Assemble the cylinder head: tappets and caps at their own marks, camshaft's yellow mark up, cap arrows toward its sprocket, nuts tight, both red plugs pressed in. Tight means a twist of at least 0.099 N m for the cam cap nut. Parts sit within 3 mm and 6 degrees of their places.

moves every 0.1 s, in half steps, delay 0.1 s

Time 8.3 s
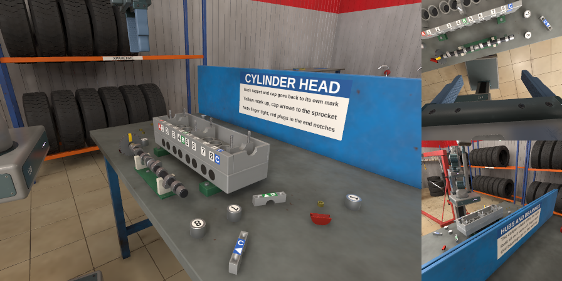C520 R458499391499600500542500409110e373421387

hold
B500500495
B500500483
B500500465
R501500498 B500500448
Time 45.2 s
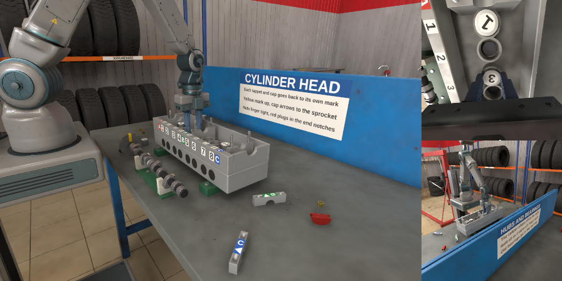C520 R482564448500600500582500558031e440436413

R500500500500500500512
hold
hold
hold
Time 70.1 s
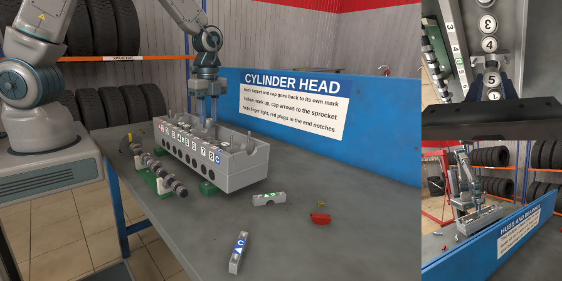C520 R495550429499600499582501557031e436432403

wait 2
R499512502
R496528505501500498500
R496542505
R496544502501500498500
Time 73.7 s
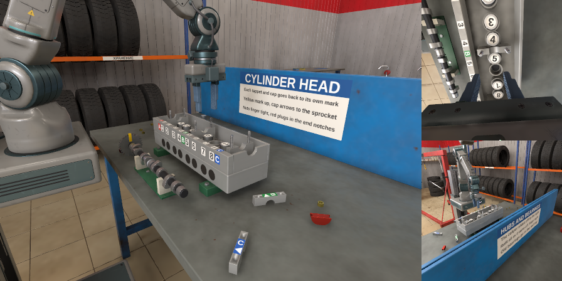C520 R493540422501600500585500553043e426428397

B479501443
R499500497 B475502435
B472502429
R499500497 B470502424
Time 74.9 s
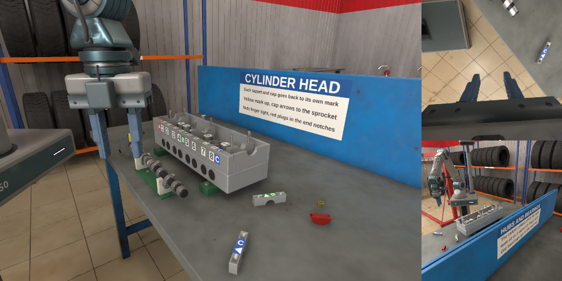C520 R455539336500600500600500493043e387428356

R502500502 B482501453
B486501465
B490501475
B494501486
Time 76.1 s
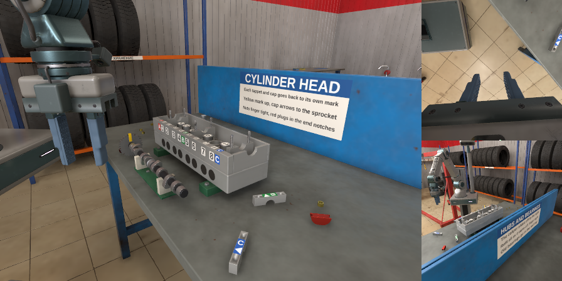C520 R450540340500600500600500495043e381428358

B500501564
R500500502 B500501571
B499501576
B499501580
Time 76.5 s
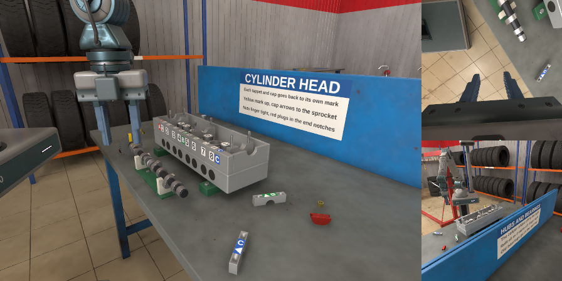C520 R456540364500600500599500514043e385428368

B500501583
B500501586
B499501587
B499501587
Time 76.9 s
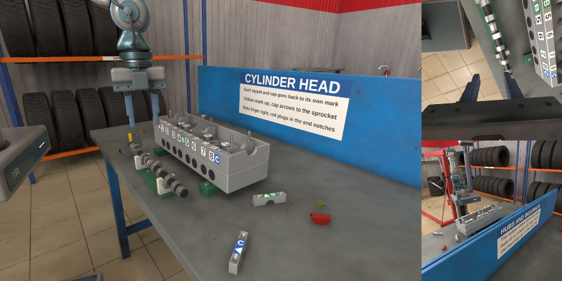C520 R457540395500600500593500538043e387428381

B499501586
B499501584
B499501581
B499501578
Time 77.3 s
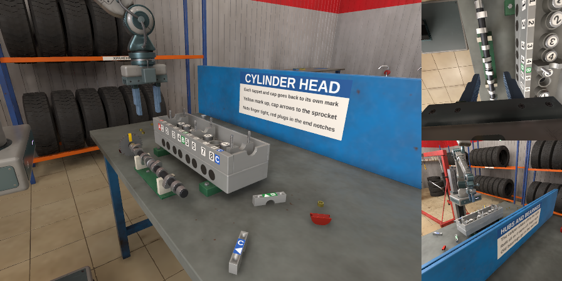C520 R451540424501600500581500559043e386428394

B499501574
B499501568
B499501561
B499501553
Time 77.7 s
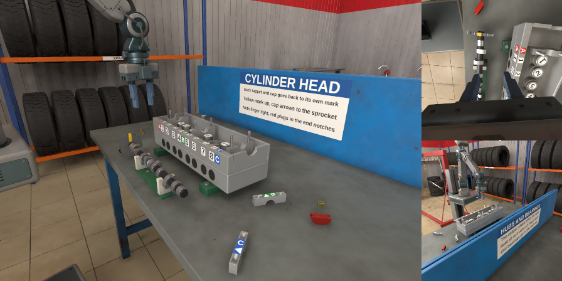C520 R440540447501600500567500574043e382428405

B499501546
R502500499 B499501538
B500501529
B500501520
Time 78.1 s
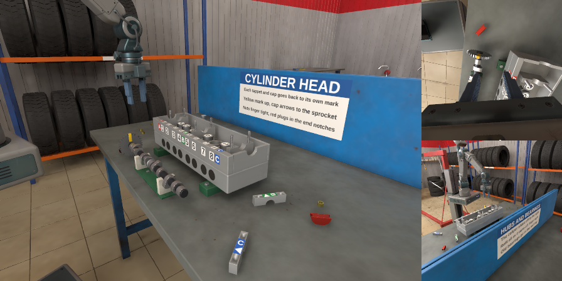C520 R432540459501600500558500581043e380428410

R502500499 B500501511
R501500497 B502501500
B511501485
B526501466
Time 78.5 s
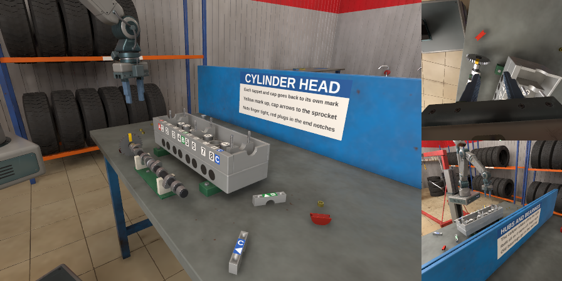C520 R431539461501600500557499582043e380428412

R504502502 B540499442
R506502501 B551497423
R505500497 B556496416
B557495419
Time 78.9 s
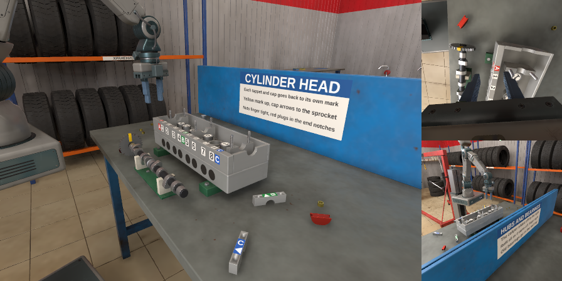C520 R455539460501600500569500572043e396428419

B552495424
B544496436
B532497454
B518498474
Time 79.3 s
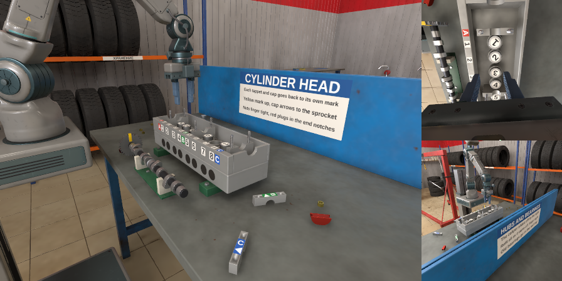C520 R478540452500600500581500559043e413428423

R497498500500500500500
R496498502
hold
hold
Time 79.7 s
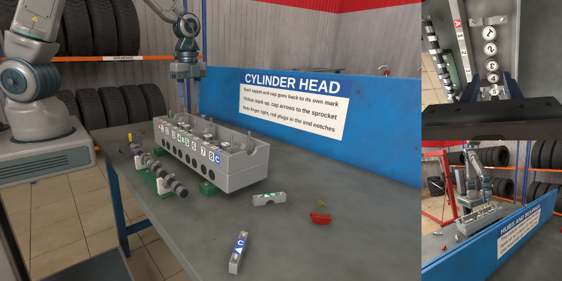C520 R479539451500600500582500558043e414428423

hold
hold
hold
hold
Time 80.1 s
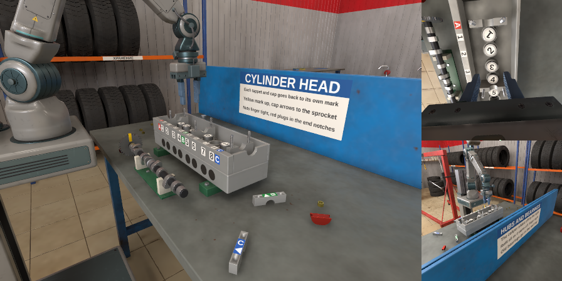C520 R479539451500600500582500558043e414428423

hold
B500500500 E497500
E479500
E449500
E419500
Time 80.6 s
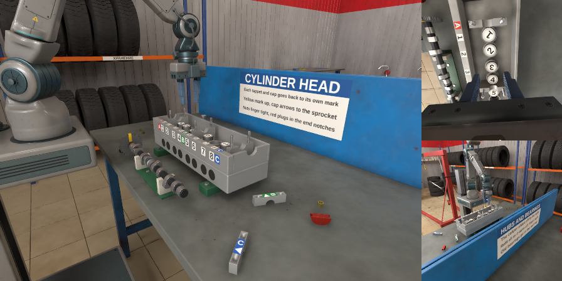C520 R479539451500600500581500558043e414428423

E404500
E411500
E439500
hold
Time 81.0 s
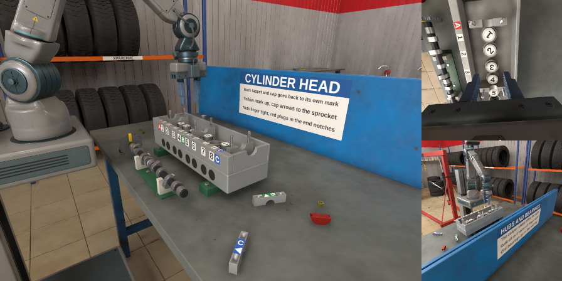C520 R479539451500600500581500558043e414428423

hold
hold
hold
hold
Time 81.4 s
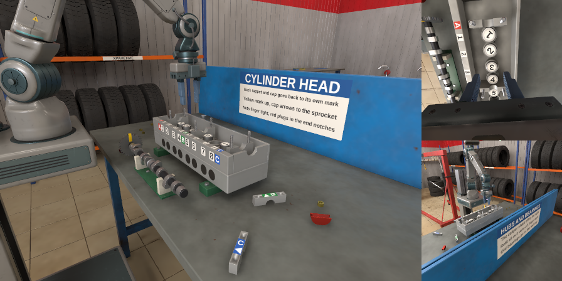C520 R479539451500600500582500558043e414428423

hold
R500490512500500500509
R500482529
R502488560500502500500
R505500587502506500500
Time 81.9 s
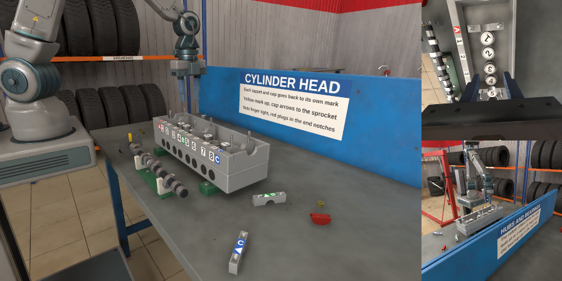C520 R480537457500600500582500557043e414429425

R507514606505514503500
R506520611507520506500
R504524613507522506500
R504524613507524504500
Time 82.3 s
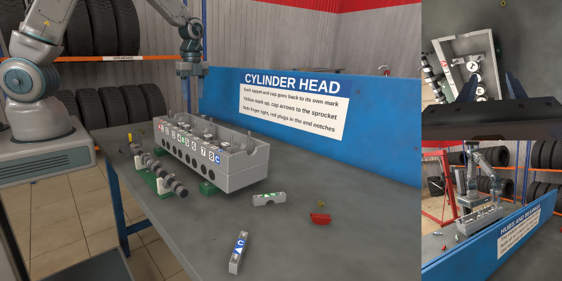C520 R481541483497600504589501545052e423434434

R505526613510526502500
R506528611510526502500
R506530611510524502500
R506530611510524502500
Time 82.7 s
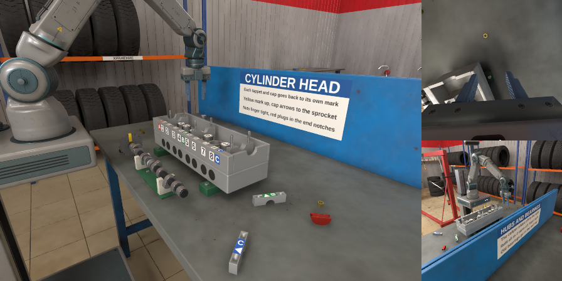C520 R482547503497599510595500530052e430442445

R506530611510526502500
R506532609510526502500
R506532609510524502500
R506534609508524500500
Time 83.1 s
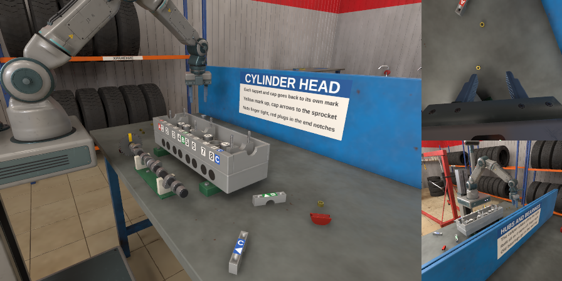C520 R483553527498599516599500512052e435452458

R506534609508524500500
R506536609510524500500
R509536608510524500500
R509538606510526500500
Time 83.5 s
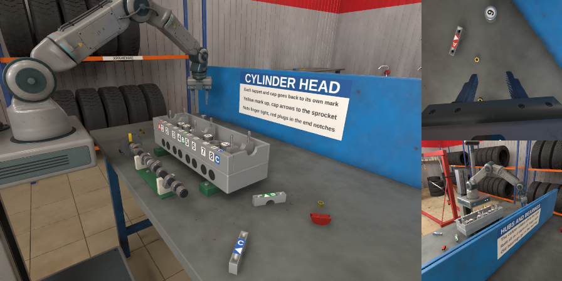C520 R485561549501598522600500495052e436465473

R507540607509524498500
R507542606509524498500
R508544602509520498500
R508546589507516497500
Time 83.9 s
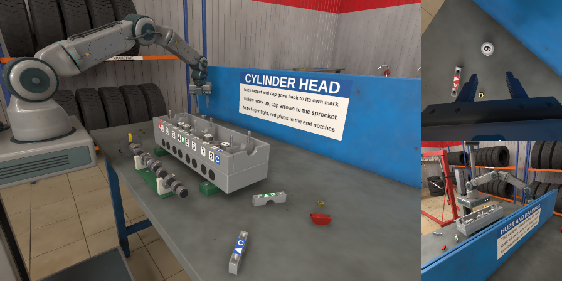C520 R486571574506596527597500477052e434485487

R505542564504510499500
R503532537
R503516515
hold
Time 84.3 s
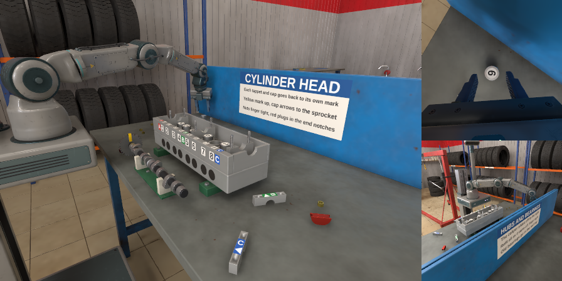C520 R487577581507596528596500474052e433501494

hold
hold
hold
R498516498
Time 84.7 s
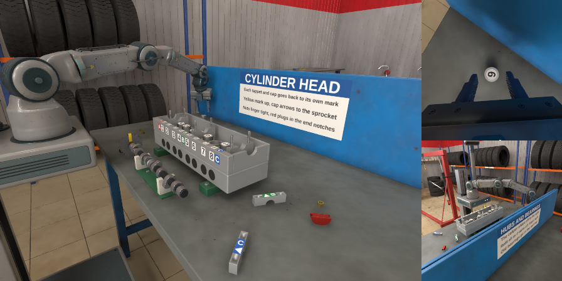C520 R487577581508596528596500474052e433501494

R499532496500500498500
R499540496
R500532498
R500520500
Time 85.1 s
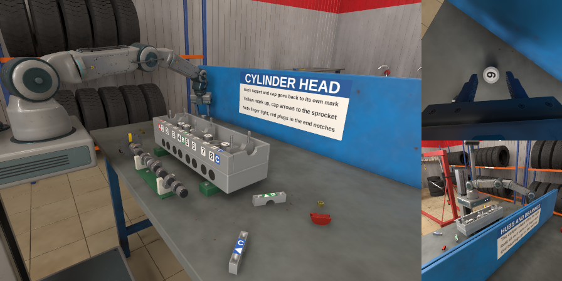C520 R486583580508596528596499474052e433503494

R500508500
hold
hold
R500498500
R500498500500500500460
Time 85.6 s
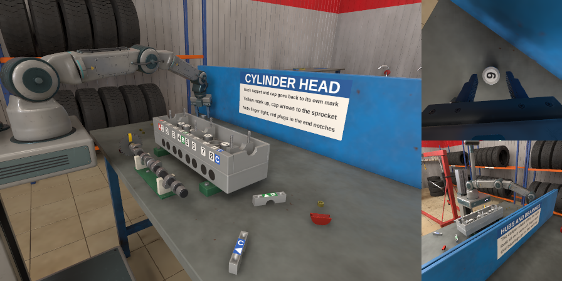C520 R486585580508595528596499474052e433504494

R500498500500500500460
R500500500500500500460
R500500500500500500490
R500500500500500500490
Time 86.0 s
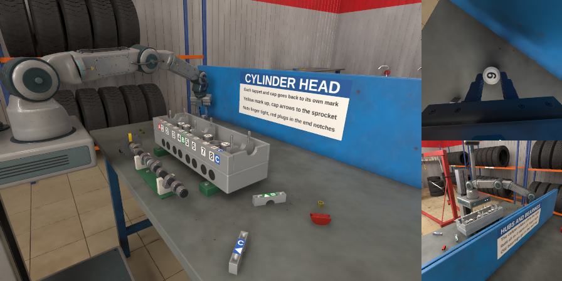C520 R486584580508595528596499474031e433504494

R500500500500500500490
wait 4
R499482494
R501462486
R506440462500498500500
R507434436500496500500
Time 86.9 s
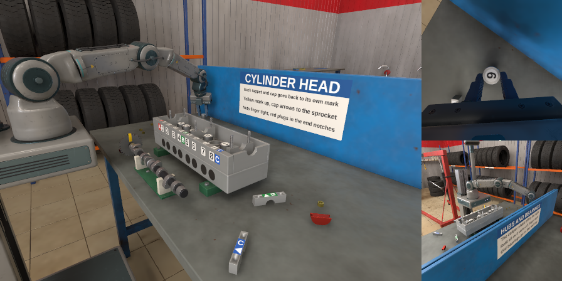C520 R487579578509595529596499474031e434494491

R507432414500492500500
R508436402500486500500
R509444396500482502500
R509450394500482502500
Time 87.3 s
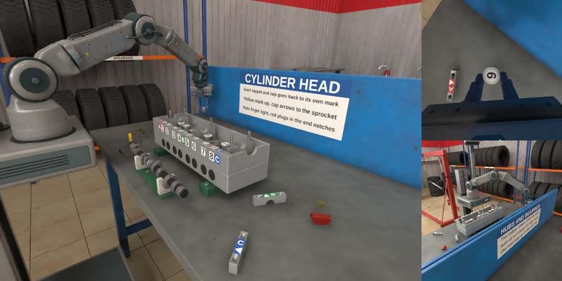C520 R488566560507595530598499481031e437471476

R510454392498480500500
R510454392498480500500
R510458392498480500500
R510460390500480502500
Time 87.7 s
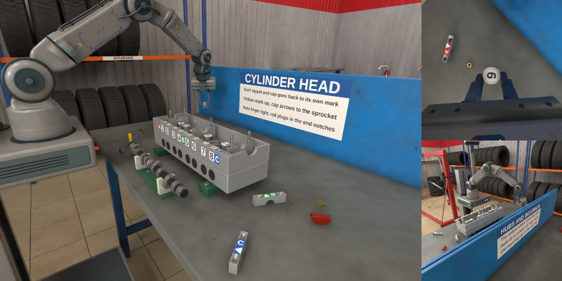C520 R490556538503595530600499494031e439457459

R508464389500480502500
R511464388500480500500
R511466388500480500500
R511468388498482500500
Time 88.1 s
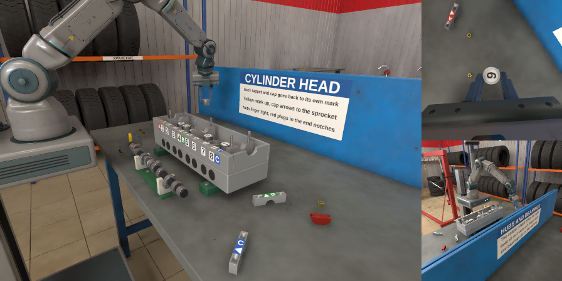C520 R492548512498595530599499511031e438448441

R511472386498482500500
R509472385500480500500
R509474385500480502500
R511476386500482502500
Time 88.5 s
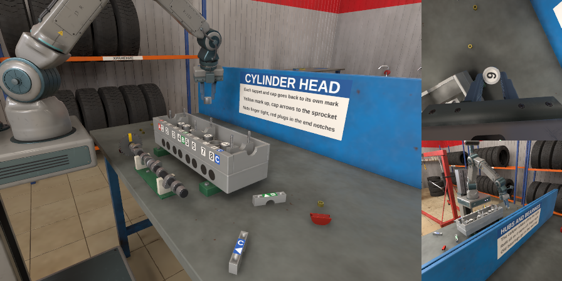C520 R494543491494595530597499523031e436443426

R511480386498482500500
R511482384498480500500
R509484384500480500500
R509488384500482500500
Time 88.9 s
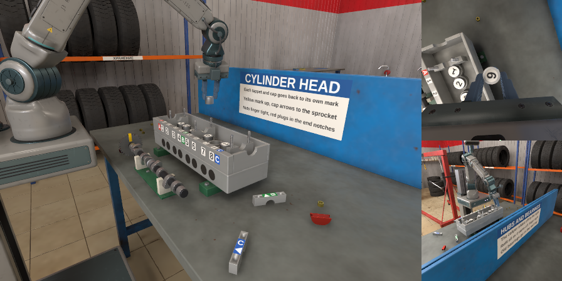C520 R496538467490596528593499536031e433440414

R509492384500482500500
R509498384498480500500
R511508384498480500500
R511516386500482500500
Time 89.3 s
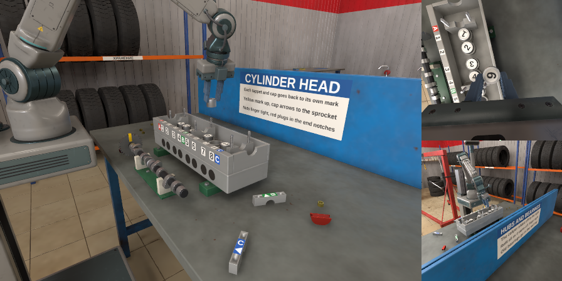C520 R498537443487596526587499549031e431441403

R511534396500486502500
R508550412500490502500
R505552446
R503544474498498498500
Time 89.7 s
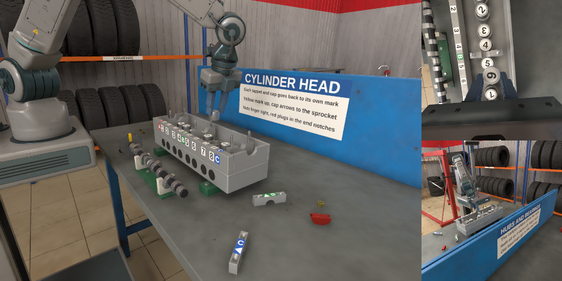C520 R500545423483595525583499556031e435446395

R499526494
R500508500
hold
hold
